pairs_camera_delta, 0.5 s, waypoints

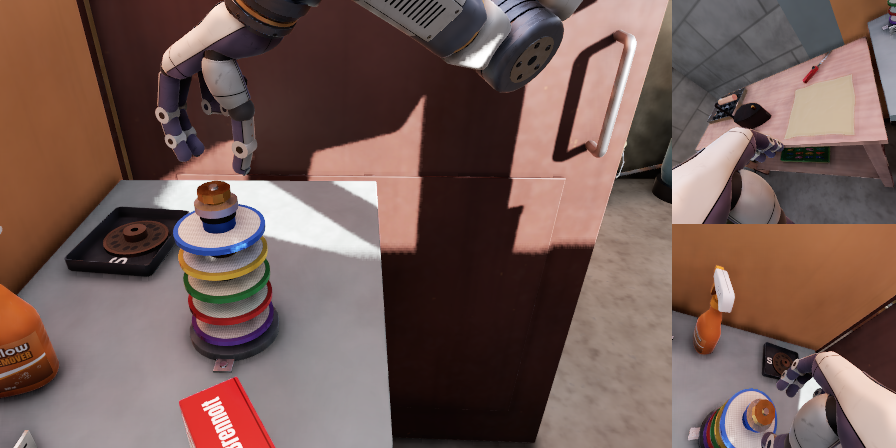R -115 -68 476, -1 85 53, -85 -28 44, 49, tips 15 15 125, 24 79 126, 6 79 126, -10 40 66, -22 39 60. L 248 173 82, 1 85 52, 85 -29 45, 96, tips 15 12 123, 21 -106 124, 4 -106 125, -13 -107 122, -28 -104 102. Base. Camera 410, -1 -85 -52

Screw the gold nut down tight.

R: position x=+55 y=-26 z=+1 rotation rx=-0.4 ry=-35.8 rz=-21.7 grip=+1 thumb thumb_x=+0 thumb_y=+0 thumb_z=+0 index index_x=+0 index_y=+1 index_z=+0 middle middle_x=+0 middle_y=+0 middle_z=+0 ring ring_x=+0 ring_y=+0 ring_z=+0 little little_x=+0 little_y=+0 little_z=+0 | L: position x=+0 y=-1 z=+0
